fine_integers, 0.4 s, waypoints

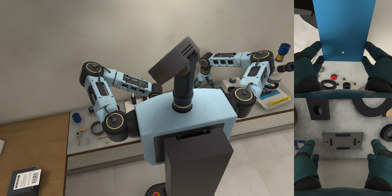R 500 -287 906, 1 0 -100, 0 100 0, 112, tips 18 -66 131, 19 66 131, -19 66 131, -19 -65 131. L 299 46 932, 0 -1 -100, 82 57 0, 84, tips 19 50 131, 19 -50 132, -19 -50 132, -19 50 132. Base. Camera -397 161 1875, 68 -7 -73, -18 -98 -8
49976,-28737,90641,-43,31355,25,11170,1813,-6623,13113,1857,6612,13080,-1857,6626,13106,-1857,-6549,13102,29886,4556,93224,14497,27843,-95,8412,1857,5025,13132,1857,-5007,13162,-1857,-5039,13154,-1857,4986,13167,0,0,0

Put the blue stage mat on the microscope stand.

50006,-28767,90655,75,31471,-26,11170,1808,-6620,13116,1857,6606,13086,-1857,6593,13097,-1857,-6540,13095,32643,7793,93403,2203,31307,-8,6901,1857,3616,13215,1857,-2730,13162,-1857,-2764,13155,-1857,2627,13161,-2,2,0
